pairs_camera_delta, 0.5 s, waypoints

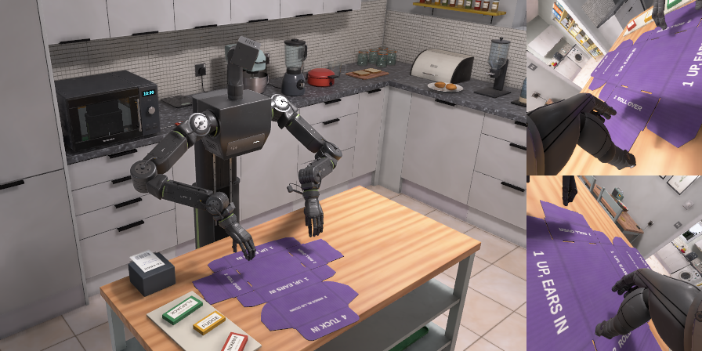R -72 272 1877, -1 90 43, 86 23 -46, 58, tips 13 7 106, 17 76 106, 3 80 106, -10 79 102, -24 80 89. L 177 204 2029, -2 90 43, -15 -43 89, 67, tips 13 0 105, 17 -79 107, 3 -80 105, -10 -79 102, -24 -81 89. Base. Camera 1107, 1 -91 -42

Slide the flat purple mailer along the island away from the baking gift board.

R: position x=-43 y=+63 z=-35 rotation rx=-0.1 ry=+2.4 rz=+1.2 grip=-6 thumb thumb_x=+0 thumb_y=-3 thumb_z=-1 index index_x=+0 index_y=+0 index_z=-1 middle middle_x=+0 middle_y=-4 middle_z=+0 ring ring_x=+0 ring_y=-2 ring_z=+0 little little_x=+0 little_y=-2 little_z=+1 | L: position x=-37 y=+67 z=-43 rotation rx=-0.4 ry=+2.0 rz=+0.8 grip=-25 thumb thumb_x=+1 thumb_y=-24 thumb_z=-1 index index_x=+0 index_y=+5 index_z=+1 middle middle_x=+0 middle_y=+9 middle_z=+0 ring ring_x=+0 ring_y=+3 ring_z=+0 little little_x=+0 little_y=+3 little_z=+1 | base forward=+0 left=+0 turn_left=+0.0
